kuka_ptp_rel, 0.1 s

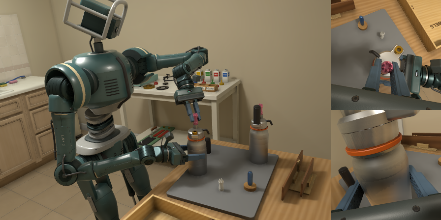R joints 2 16 -36 107 -138 21 -28, 450 34 104, 66 74 -16, 75 -66 0, 74. L joints 92 43 -93 126 -117 60 50, 440 48 242, 45 -41 -79, -66 -75 1, 17. Torso joints 475. Base. Camera 909 -864 631, -52 79 -32, 85 53 -9

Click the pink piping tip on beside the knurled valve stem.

R: GRIP(65.7)
L: GRIP(36.3)
